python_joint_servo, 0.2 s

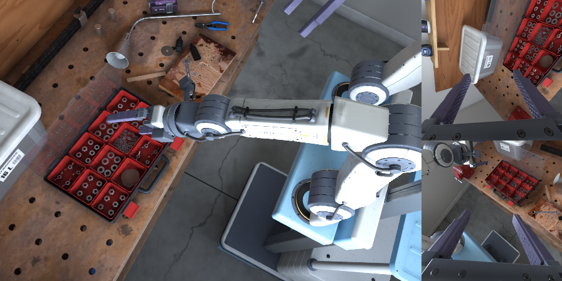R joints -7 -17 93 31 81 160, 560 -23 623, 30 55 -78, 54 -77 -34, 80. L joints 12 5 113 1 15 101, 785 289 435, 72 14 -68, -61 -34 -71, 80. Torso joints 881. Camera 573 521 1124, 4 -39 -92, -89 -44 15
right.servo_j([-0.130, -0.304, 1.625, 0.544, 1.406, 2.786])
right.gripper.move(0.080)
left.servo_j([0.206, 0.086, 1.972, 0.021, 0.264, 1.764])
left.gripper.move(0.080)
torso.move(0.881)

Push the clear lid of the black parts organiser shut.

right.servo_j([-0.129, -0.303, 1.624, 0.544, 1.407, 2.786])
left.servo_j([0.140, 0.314, 1.841, 0.020, 0.109, 1.596])
